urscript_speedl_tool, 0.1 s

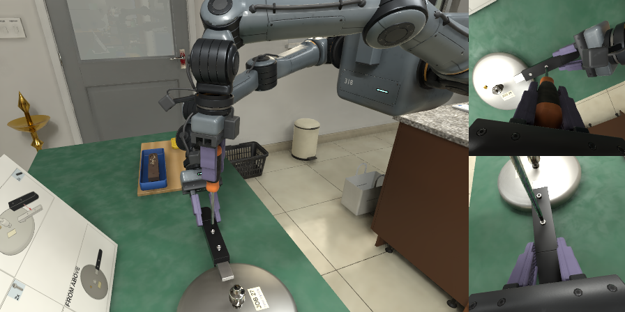R -63 444 539, 21 71 -67, -95 0 -31, 33. L -44 285 498, -5 100 -2, 31 3 95, 30. Base. Camera 499, 0 45 89, 100 0 0

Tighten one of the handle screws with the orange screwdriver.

speedl(in_tool([0.000, 0.000, 0.000, 0.00, 0.00, 0.00]), a=5) # right
rq_move(253) # right
speedl(in_tool([0.000, 0.000, 0.000, -0.03, 0.01, -2.04]), a=5) # left
rq_move(255) # left
set_base([0.000, 0.000, 0.00])
